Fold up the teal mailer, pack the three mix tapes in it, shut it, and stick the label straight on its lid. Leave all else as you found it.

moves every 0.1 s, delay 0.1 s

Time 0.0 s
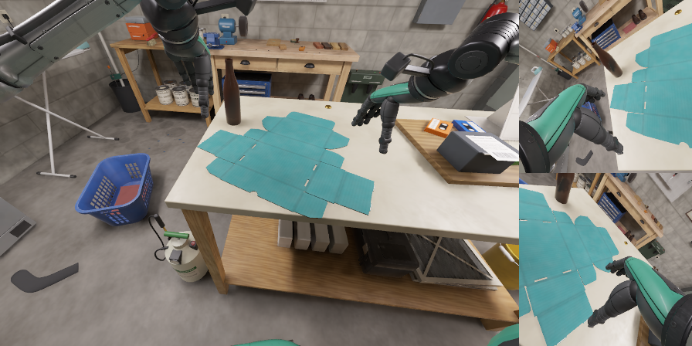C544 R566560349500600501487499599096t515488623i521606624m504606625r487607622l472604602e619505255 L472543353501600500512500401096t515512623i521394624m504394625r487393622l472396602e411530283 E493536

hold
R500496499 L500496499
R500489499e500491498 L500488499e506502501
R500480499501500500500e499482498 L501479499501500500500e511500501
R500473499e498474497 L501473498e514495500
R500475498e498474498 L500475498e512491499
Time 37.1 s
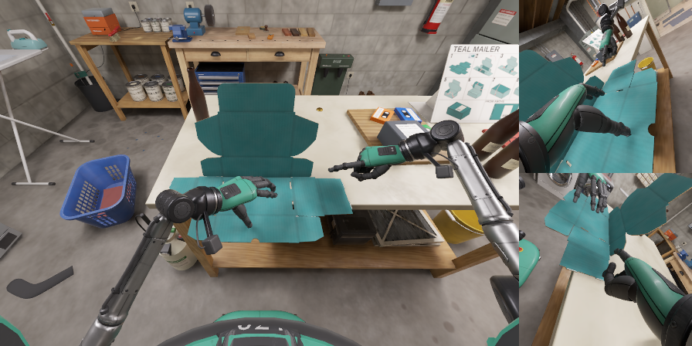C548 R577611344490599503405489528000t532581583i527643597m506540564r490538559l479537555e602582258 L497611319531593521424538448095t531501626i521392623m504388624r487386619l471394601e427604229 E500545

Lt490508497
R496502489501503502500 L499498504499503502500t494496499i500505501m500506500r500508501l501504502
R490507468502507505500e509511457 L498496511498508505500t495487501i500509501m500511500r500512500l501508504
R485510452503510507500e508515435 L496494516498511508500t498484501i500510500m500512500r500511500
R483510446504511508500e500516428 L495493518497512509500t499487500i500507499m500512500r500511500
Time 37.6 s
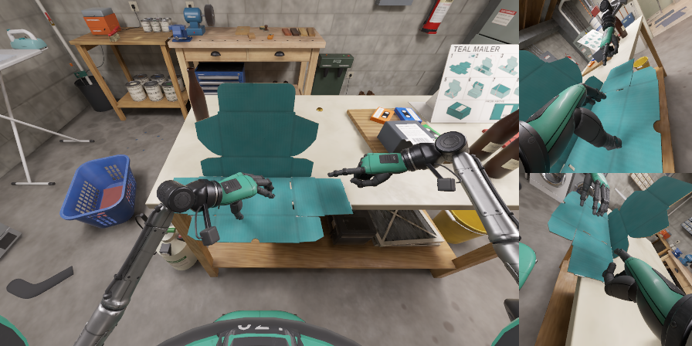C548 R574613336486599506407485534000t532581583i527643597m506540564r490538559l479537555e604584250 L497610322529594517418533453084t515501624i521403627m504402625r487402622l472401605e426604234 E500545

R482510446504512508500e490515427 L495493518497513509500t500489500i500508499m500512500r500512500l500505503
R482511446503512508500e481511426 L495494519497513509500t500495500i500511500m500512500r500511500l500510503
R483511447503511508500e472507427 L495493519497513509500t500494500i500512500m500506500r500510500l500511503
R483511447503511508500 L495493518497513508500t501490499i500502500m500501500r500503500l500507501
R480512448504511508500 L496494518497513508500t500499500i500501500m500502500r500501500l500497499
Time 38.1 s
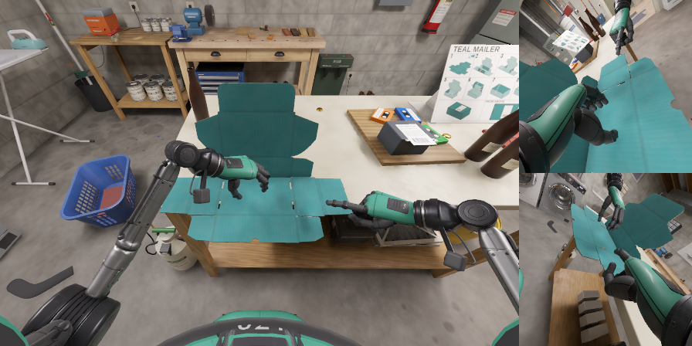C548 R565618309475595517419470550000t532581583i527643597m506540564r490538559l479537555e598590213 L494607331516598507406517472054t515487624i521419625m504417625r487418622l473417611e425599256 E500545

R475512452504511508500 L495493518497513509500t500498500i500503500r500502500l499499498
R469514459505510508500 L496493518498512509500t500489498i500511499m500505499r500502500l499500498
R462516465506510508500e461475450 L495495517498511508500t500499500i500501500m499500500l499498499
R457517469507510508500e477466456 L497499513498509506500t500504500i500498500m500501500l500500499
R456517470507510507500e486463463 L498504508499506504500t500508501
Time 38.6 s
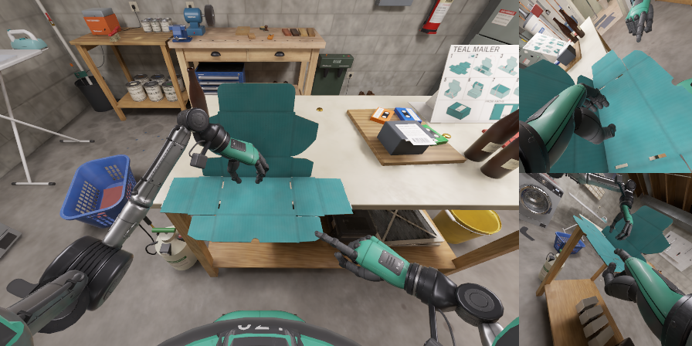C548 R549625288467589532435454561000t532581583i527643597m506540564r490538559l479537555e575584181 L491605340502600500400502493043t515480624i521423625m504420625r487420622l472415610e427589274 E500545

R458518472507509507500e487470474 L500508503m500501500
R462521477507507507500e487482484 L500511500
R468526486505506505500e489496495 L500512499
R474530495504504503500e494508504 L499513500
R478530501503502502500e499515510 L500512501
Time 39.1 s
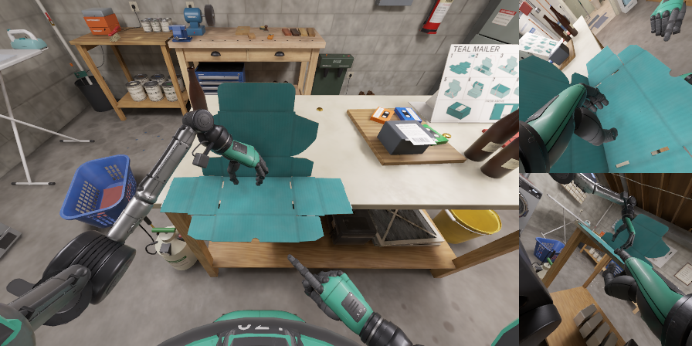C548 R530636278463581546449441563000t532581583i527643597m506540564r490538559l479537555e568572169 L491609341500600500400500497050t515486624i521420625m504420625r487420622l473418609e428588276 E500545

R480527505502501502500e499518513 L500512500
R483520510e497518513 L500512500
R485509517501500501500e500517514 L500512500
R487501522e506517516 L500512500
R488496524500500500500e511516517 L500510500
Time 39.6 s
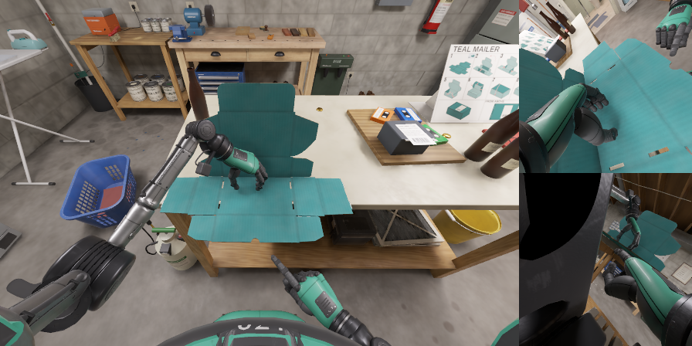C548 R520646283462578549452438562000t532581583i527643597m506540564r490538559l479537555e566580175 L491616341500600500400500497050t515486624i521420625m504420625r487420622l473418609e428590274 E500545

R491491522e516512516 L500509500
R494483518 L499510500
R498477513500499500500 L499510500499500501500
R500474509500497500500 Lm500499501
R501473509499496499500e544495519 Lt500499500i500499501
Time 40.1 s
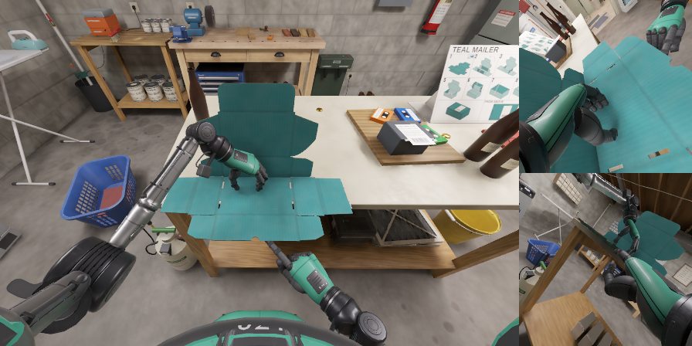C548 R517639292461579548451438562000t532581583i527642598m506540564r490538559l479537555e575585183 L491616342501600500400501497050t515486624i521421625m504421625r487420622l473418609e428590274 E500545

R502472513498495499500i499503496e541496523
R503473516498495499500i498507492e524500518
R503477516497495498500i497510488e503506509 Li500498501
R503485512i496510488e494507504
R502491507i497509488e495504501 Lt500498501i500497501m500498501
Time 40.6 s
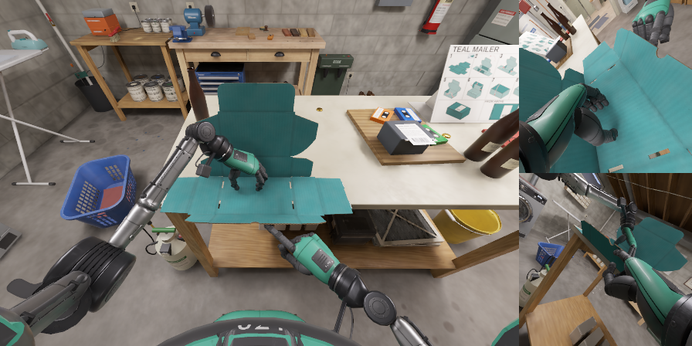C548 R518627297460582542443442559000t532581583i526642599m506540564r490538559l479537555e589584191 L491616341502600500400502497050t515487624i521422625m504422625r487420622l473418609e428590274 E500545

Ri497508488e499501500
R501498502500500500500i498506490 Lm500498500
Ri499505493
R500500502i499500501 Li501497500
Ri500496506
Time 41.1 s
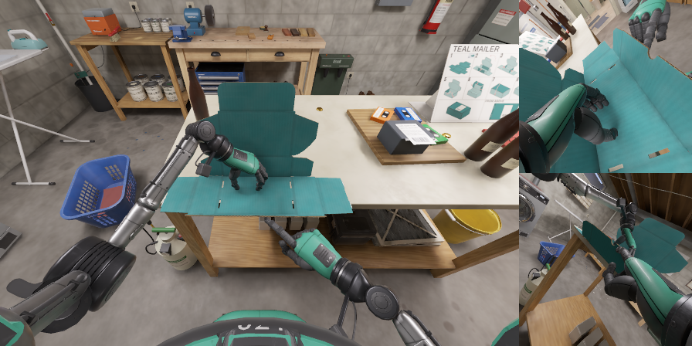C548 R518626298461582542443443559000t532581583i526646593m506540564r490538559l479537555e588585192 L491616341501600500400501497050t515486625i521422626m504419625r487420622l473418609e428590274 E500545

R500497505498499500500 L499510500t500498500m500501500
R503490515494495495500i500496506 L499508500t500499499
R506483524490492490500i498497503 L499507500i500496500
R508482528488493487500i496501499 Lm500502500
R508484526487494486500i492506493 L499506500
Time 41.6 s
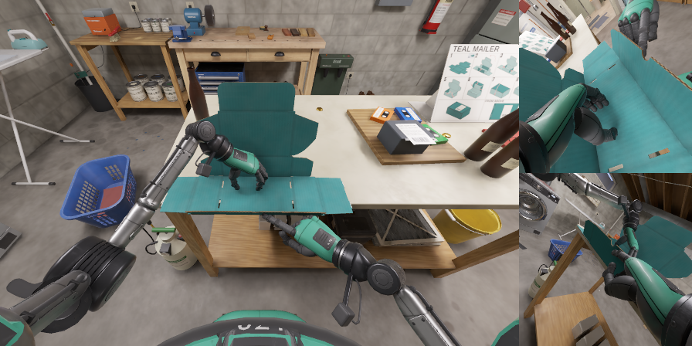C548 R520621304465588532433452557000t532581583i530638603m506540564r490538559l479537555e587590197 L491616341501600500400501497050t515485624i521421625m504419625r487420622l473418609e428590274 E500545

R509486524487495485500i490510488
R508488522487496485500i490510487
R507490521487497485500i491509487 Lm500502500
R506493521487498484500i494505492
R505495520487498484500i499500500e494501557 Li501497500
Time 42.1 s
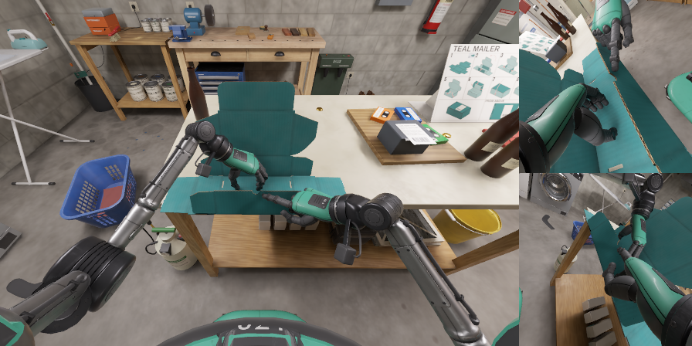C548 R524615313487599510420484557000t532581583i522649589m506540564r490538559l479537555e588598224 L491616341501600500400501497050t515485624i521420625m504420625r487420622l473418609e428590274 E500545

R505497519487498483500i504492510
R504500517488498483500i508490513 Lt499501500
R504504514489499484500i510490512
R503506509491500488500i506489511 Lt499501501
R503508506493500490500i497491512 Li500498501
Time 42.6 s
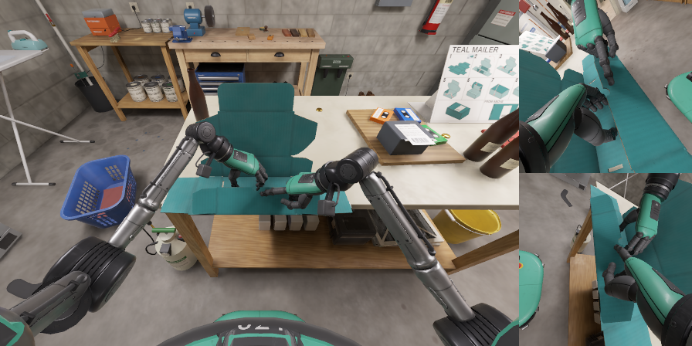C548 R527613321511599493417513554000t532581583i537648590m506540564r490538559l479537555e585597250 L491616342501600500400501497050t515485624i521420625m504421625r487420622l473418609e428590274 E500545

R502509503i488492512 L499506500
Ri488492512 Lt501501500
Ri488492512 Li501499500m500499500
Ri488492512 Li501499500
R502509502496503494500 Lt501501500
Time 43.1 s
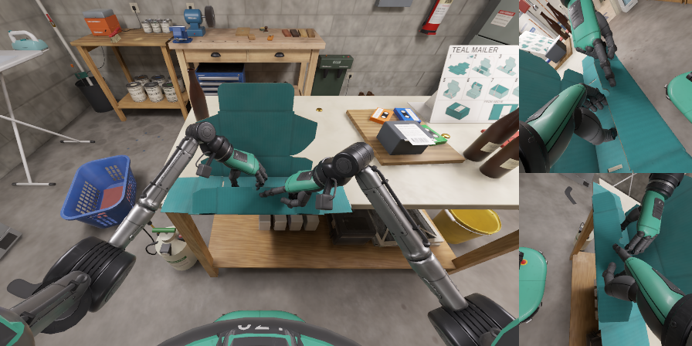C548 R527613322513599491416516553000t532581583i538648590m506540564r490538559l479537555e585596253 L491616342501600500400501497050t514485624i521419625m504422625r487420622l473418609e428590274 E500545

Ri488492512 Lt501502500i501500500
Ri488493511
Ri488493510
Ri488494509 Lt502502500i501501500m500499500
Ri489497506
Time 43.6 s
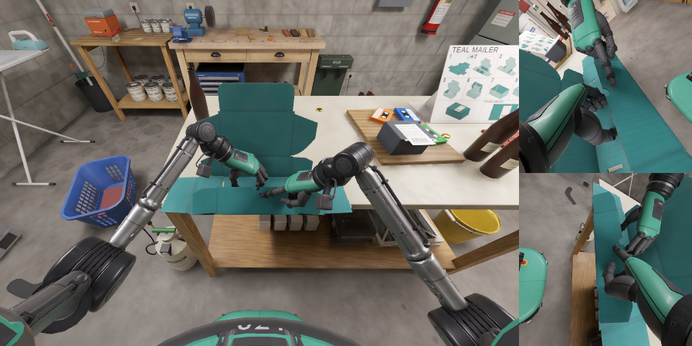C548 R526613321513599491416516553000t532581583i538646592m506540564r490538559l479537555e585596253 L491616342501600500400501497050t514485624i521419625m504421625r487420622l473418609e428590274 E500545

Ri489499503
Ri489500501 Li500502501
Lm500499501
Ri489499503
Ri489499502 Lt499499500
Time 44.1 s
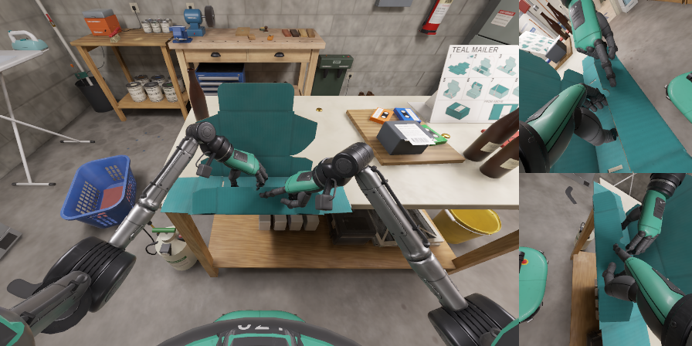C548 R527613321514599491416516552000t532581583i538648589m506540564r490538559l479537555e585596253 L491616342501600500400501497052t516487624i521420626m504420625r487420622l473418609e428590274 E500545

hold
Ri489499503
hold
hold
Li501502500m500500499
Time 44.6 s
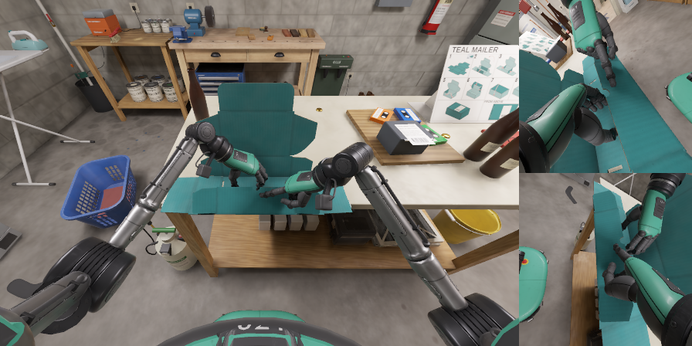C548 R527613321514599491416517552000t532581583i537649589m506540564r490538559l479537555e585596253 L491616342501600500400501497051t515486624i521420626m504420626r487420622l473418609e428590274 E500545

Ri489498505
hold
Ri488496507
Ri488494510 Lm500500501
Ri488492512
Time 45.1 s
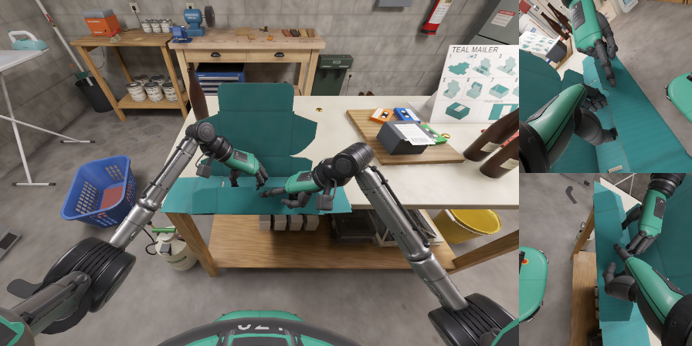C548 R527614321514599491416517552000t532581583i537649588m506540564r490538559l479537555e585596253 L491616342501600500400501497051t515486624i521421626m504420625r487420622l473418609e428590274 E500545

hold
Ri488492512 Li501502499
Ri488492512
hold
Li500499500
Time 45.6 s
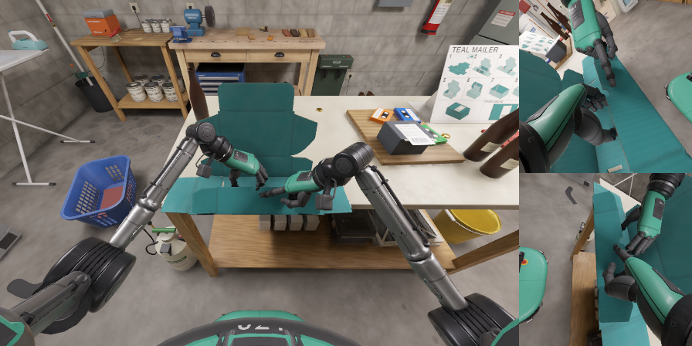C548 R527613321514599491416516552000t532581583i537648590m506540564r490538559l479537555e585596253 L491616342501600500400501497049t515486624i522422625m504420625r487420622l473418609e428590274 E500545

hold
hold
Ri488493510 Lm501501500
Li499499501
Ri488495508
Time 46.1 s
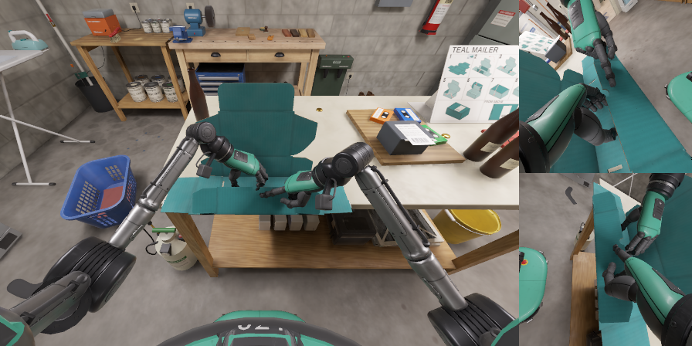C548 R527613321513599491416516552000t532581583i537647591m506540564r490538559l479537555e585596253 L491616342501600500400501497050t515486624i522422625m504420625r487420622l473418609e428590274 E500545

Ri489497505 Lt500500501i499498501m500502501
Ri489499503 Lm500501500
Ri489500502 Lm499500500
Ri489501500 Lt500501500
Ri489499502 Lm500499500
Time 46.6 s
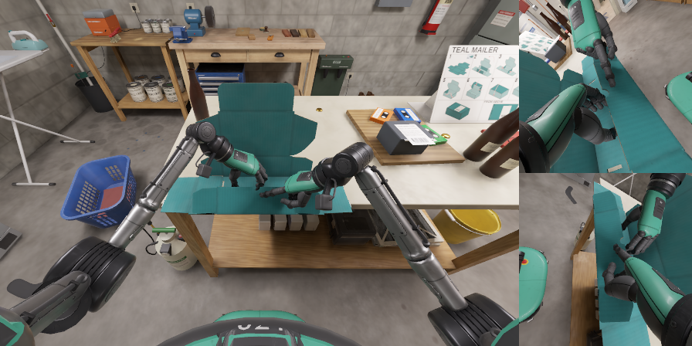C548 R527613321514599491416517552000t532581583i537649589m506540564r490538559l479537555e585596253 L491616342501600500400501497049t515485625i521422626m504421625r487420622l473418609e428590275 E500545

Ri489498504
Ri488496507 Lt501500499i500497500
hold
Ri488496507
Ri488495508 Li501497500
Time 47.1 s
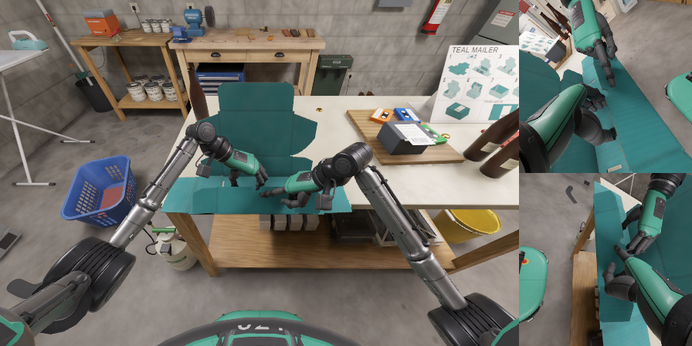C548 R527613321514599491416517552000t532581583i536649589m506540564r490538559l479537555e585596253 L491616342501600500400501497050t515485624i520421625m504420625r487420622l473418609e428590274 E500545

hold
hold
Lt499500501
Ri489497506
Ri489498505 Li501497501m499501501
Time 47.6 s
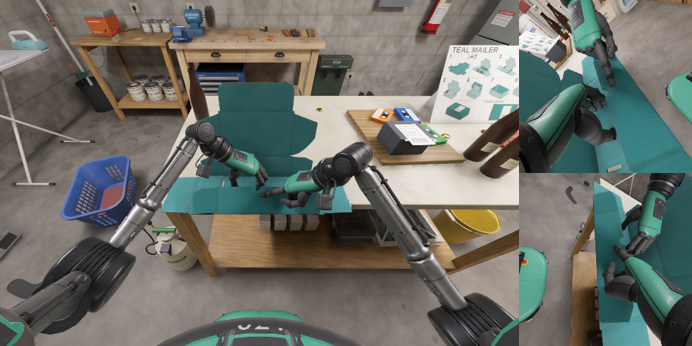C548 R527613321514599491416517552000t532581583i536648590m506540564r490538559l479537555e585596253 L491616342501600500400501497050t515485624i521421625m504420625r487420622l473418609e428590274 E500545

hold
Ri488496507 Lt499501500
R502506502498503496500
R503503499499502499500i488495508
R506498491502501504500i488494509
